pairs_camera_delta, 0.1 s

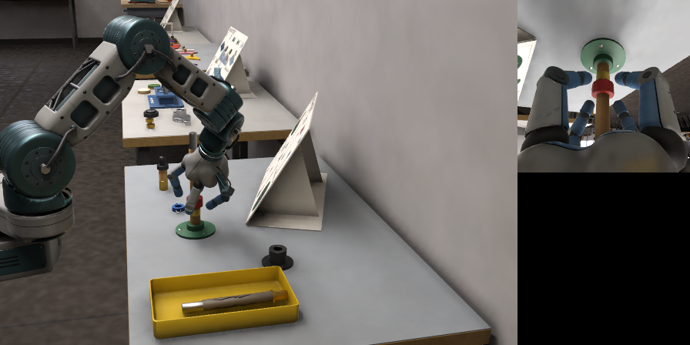R -156 61 1421, -30 66 68, -93 -37 -5, 60, tips 0 -40 157, 39 0 157, 0 39 157, -39 0 158. Base. Camera 642, 1 -94 -35

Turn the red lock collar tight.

position x=+2 y=+5 z=+2 rotation rx=+0.6 ry=-19.6 rz=-6.1 grip=-5 thumb thumb_x=+0 thumb_y=+1 thumb_z=+0 index index_x=-2 index_y=+0 index_z=+0 middle middle_x=+0 middle_y=-2 middle_z=+0 ring ring_x=+3 ring_y=+0 ring_z=+0 | base forward=+0 left=+0 turn_left=+0.0
